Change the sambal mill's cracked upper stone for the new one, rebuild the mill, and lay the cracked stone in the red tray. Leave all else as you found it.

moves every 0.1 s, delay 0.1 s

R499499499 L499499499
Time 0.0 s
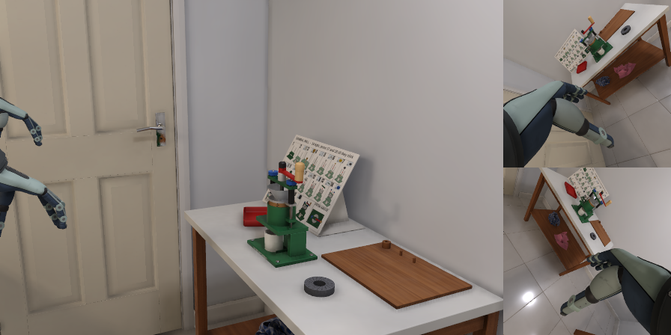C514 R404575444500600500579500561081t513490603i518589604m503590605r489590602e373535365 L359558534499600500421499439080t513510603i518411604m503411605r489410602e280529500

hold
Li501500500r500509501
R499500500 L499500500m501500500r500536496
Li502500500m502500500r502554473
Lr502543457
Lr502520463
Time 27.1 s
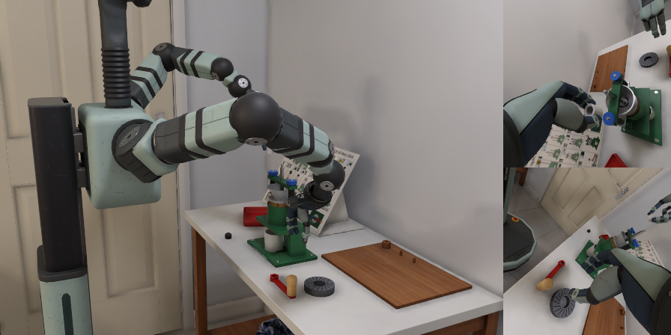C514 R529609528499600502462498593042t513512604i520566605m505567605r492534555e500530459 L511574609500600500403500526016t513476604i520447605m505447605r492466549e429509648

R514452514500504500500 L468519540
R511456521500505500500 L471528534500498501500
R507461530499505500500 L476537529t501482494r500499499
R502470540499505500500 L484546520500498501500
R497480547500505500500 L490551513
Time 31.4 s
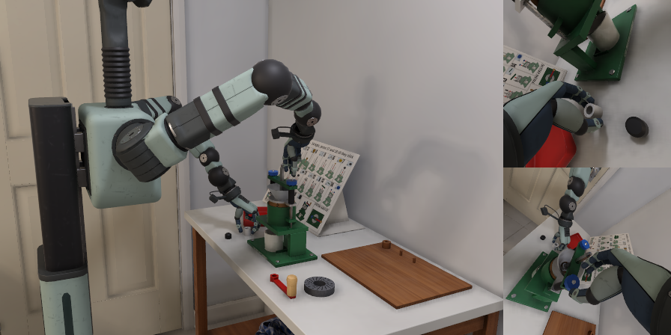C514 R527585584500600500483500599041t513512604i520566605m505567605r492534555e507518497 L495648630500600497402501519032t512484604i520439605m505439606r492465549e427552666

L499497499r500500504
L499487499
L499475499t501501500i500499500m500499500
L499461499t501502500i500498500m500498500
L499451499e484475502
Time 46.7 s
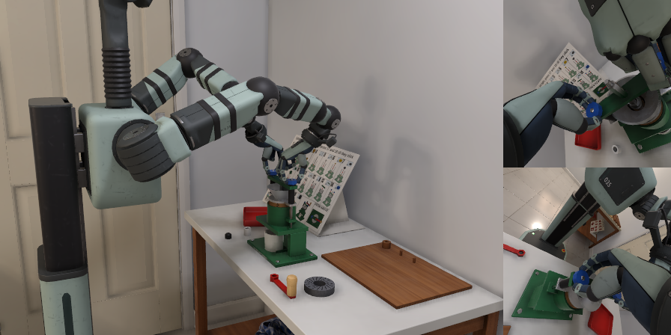C514 R528592584500600499400500499022t513522604i521556605m505557605r491536547e502528535 L515593610500600500418500443022t513478604i520443605m505444605r491464547e450512632

R498500499500517500500t500499500i499500500m500499500 L499500499500517501500t500500501i499500500m499500500
R498500499500532499500i500501500m500501500 L499500499500532500500t500501500i500499500m500499500
R498500500500545499500 L499500499500546500500m500499500
R499499500500553500500t501500500i500501500m500501500 L499500499500554500500t500501499i500499500m501499500
R499498499500556500500t501500500i500501500m500501500e515500440 L499500499500557500500i500499500m500499500e476525537
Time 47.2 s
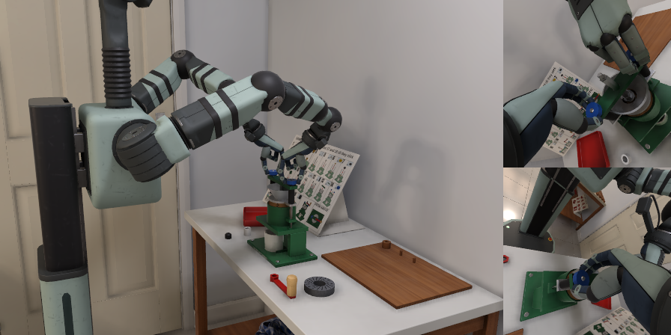C514 R528592584500600499408501540026t512520604i521558605m505558605r491536547e506524523 L515593610500600500402500481025t513480604i520441606m505442606r491464547e442515643

R499498498500557499500t501496500i500505500m500505500 L499499499500558500500t500505500i500495500m500495500
R498498498500557499500t501493500i500507500m500507500r500499504 L499499500500558500500t500507500i500493499m500491499r500501504
R499498499501557499500t500494500i500506500 L499499500500558500500i500495500m500493500r501502505
R500499500501557500500t500497500r500500505 L499500500500557500500m500497500r501502506
R500500500500558500500t500506500i499495500m500495500r501499506 L499500500500557500500t500495500i500505500m500506500r500501505
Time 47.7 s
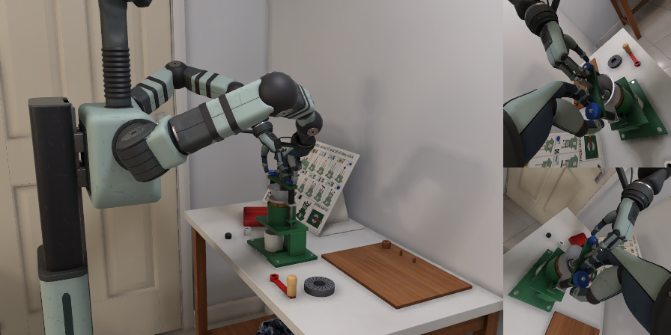C514 R527592583500600499488501599038t513514604i520564605m505565605r491535550e510523496 L515593610499600500434499575038t513486604i520435605m505434605r491465550e437523653

R500500500500557500500i499495500m500494500e495489517 L499500499500557500500i500509500m500510500
R500499501500557499500i500495500 L499499499500557500500i500505500m500505500r500500502
R499499501500557499500t500504500i500495500m500495500 L498499499500558500500t500497501i500505500m500505500
R499499501500551499500t500503500m500495500 L498498499500551500500t499497501i500501500m500500499
R499499501500541499500t500503500i500496500 L497498499500540501500t499497500
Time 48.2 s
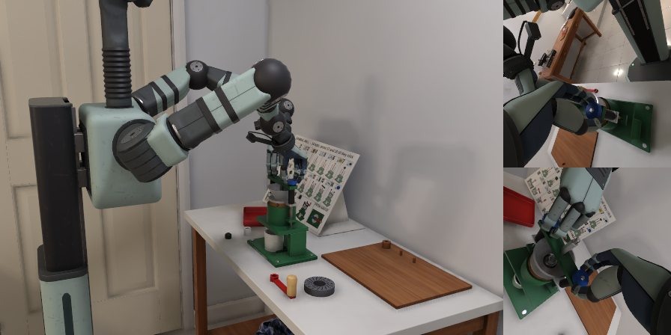C514 R528592583500600500579500561027t513519604i520559605m505559605r492534556e506516507 L515593610500600500532500595027t513481604i520441606m505442606r492466555e456522633

Rt500502500i500499500m500498499e488493526 Lt500498499i500502499m500502499
R498499499500494500500t501508498i499497499m500497498r500500498 L498500499501494500500t501493498i499505499m500505499r500500498
R498499499500471500500t502512497i499496499m500495498 L499500499500470500500t501490498i499506499m500507499
R499500499500455500500t502510498r500500497 L499500499500454500500t501490498m500505499r500500497
R499499500500446500500i500493498m500494498 L498500500500445500500t501490498i499505499m500505499
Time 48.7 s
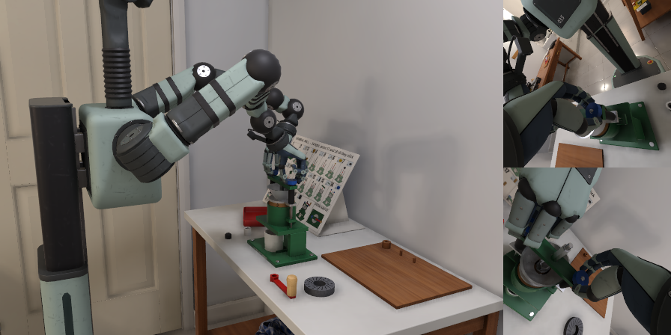C514 R528592584500600500588500547023t513521604i520557605m505557605r492534554e503513512 L515593610500600500547500588023t512479604i520444605m505444605r492466554e459523628

R498499500500443500500t500511497r500500498 L498499500500443500500r500500498e462506551
R498499500501442500500t500512497i499492498m500493498r500500498 L498499500500443499500t502489498i499505499r500500498
R499499499501442500500t500511497i499493498m500494498r500500498 L498500500500443499500t503487497i499506499m500505498r500500498
R499499499501443500500t501510498i499494499r500500498 L499500500500443499500t503485496i499507498m500507497r500500498
R499499499500442500500t501512497r500500498 L499500500499443500500r500500498
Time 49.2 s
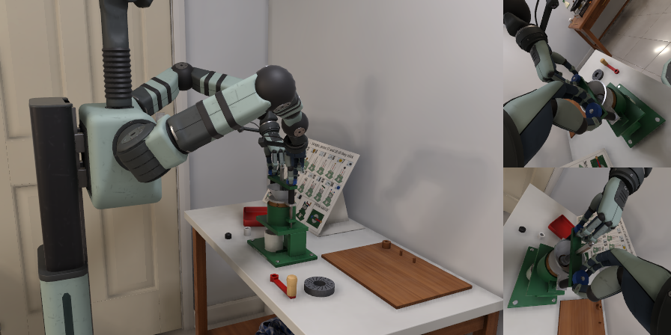C514 R528592584500600500508500600023t513521604i520557605m505556605r492534551e508521495 L515593610500600501450499586022t511479604i520444605m505444605r492466551e440524652

R499499499500442500500t501513497i499492498m500494498r500500498 L499500500499443500500r500500498e496494499
R499500499500443500500t501514496m500493498r500501498 L499500499500443500500t504486496r500499498
R498500499500443500500 L499500499501443500500
R498500498500443500500t500514496 L499500499501443500500e533480459
R499500498500449501500 L499499499501449499500
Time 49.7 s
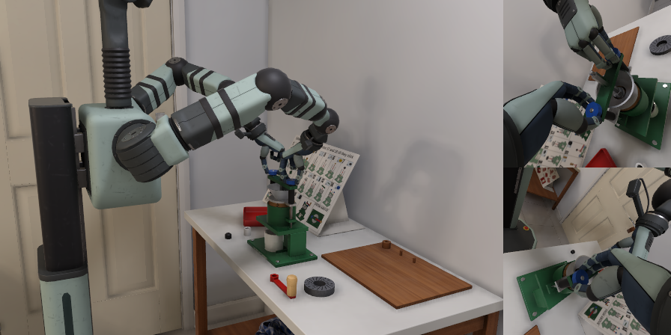C514 R528592584501600500418501557022t514522604i521557605m505556605r492535548e507523517 L515593610499600500400499500021t513478604i520443605m505444605r492465548e439518649

R499500498500460501500r499501499 L499499498501460499500t502487497r500499499
Rt500507499i499496499m500496499r500501500 Lt500493499i499504499m500504499e514492474
R498500498499506499500t500499500i500499500m500499500r500499500 L500499499500505500500t499500500i500499500m500499500r500501500
R498500499499529499500i500501500m500501500r501499501 L499500499500528501500r500501501
R498500499500546500500t501499500 L499500499500545501500t501500500i500499500m500499500
